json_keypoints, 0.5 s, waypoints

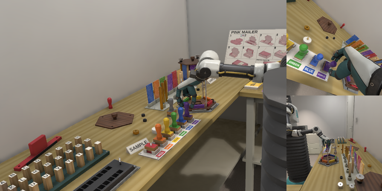R 455 -427 84, -1 -1 -100, 96 -27 -1, 33, tips 15 23 124, 24 70 125, 6 71 125, -10 41 65, -22 39 59. Base. Camera 146 743 546, 38 -87 -32, -92 -37 -10
{"arm": {"points": [456.3, -425.9, 204.3, 430.0, -419.7, 84.4, 480.6, -434.1, 84.1], "thumb": [14.9, 22.9, 124.0], "index": [24.0, 70.3, 125.2], "middle": [6.1, 70.5, 125.3], "ring": [-9.8, 40.7, 65.4], "little": [-21.6, 38.8, 59.5]}, "base": [0.0, 0.0, 0.000]}

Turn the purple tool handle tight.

{"arm": {"points": [456.0, -427.0, 204.9, 433.5, -442.9, 85.2, 476.6, -413.1, 84.6], "thumb": [14.8, 23.0, 123.9], "index": [24.8, 70.1, 125.2], "middle": [6.1, 70.4, 125.3], "ring": [-9.7, 40.5, 63.9], "little": [-21.6, 39.0, 59.8]}, "base": [0.2, 0.0, 0.000]}
